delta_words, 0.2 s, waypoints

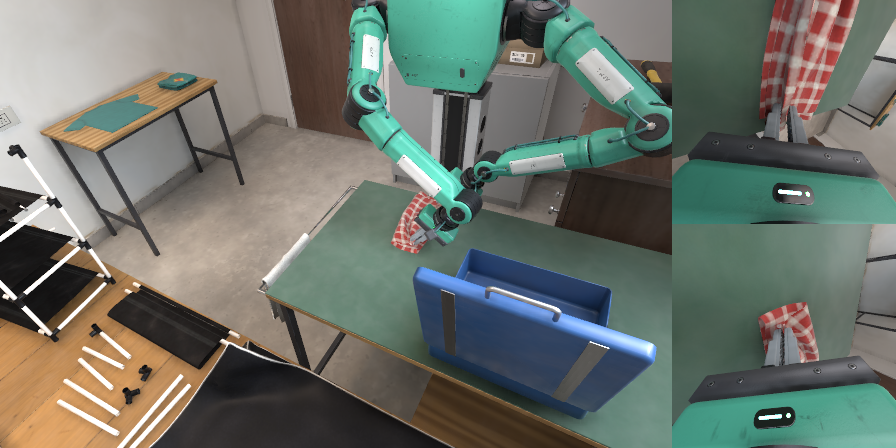R 140 832 871, -52 79 33, -68 -62 40, 3. L 249 833 1033, -52 79 32, -69 -61 39, 11. Base. Camera 1610, -7 65 76, 99 11 0

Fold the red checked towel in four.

R left 1 up 2 tipaway 0 open 13 L left 1 up 2 away 1 tipaway 0 open 6 B500500500
